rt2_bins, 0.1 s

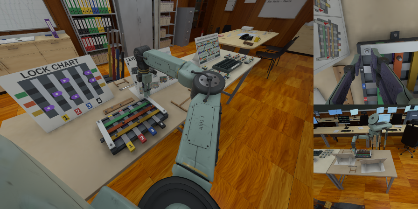R 705 352 92, 0 0 -100, -48 -88 0, 21. Base. Camera 230 36 514, 65 32 -68, 44 -90 0

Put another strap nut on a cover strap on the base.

0 116 144 133 127 128 126 211 128 128 128
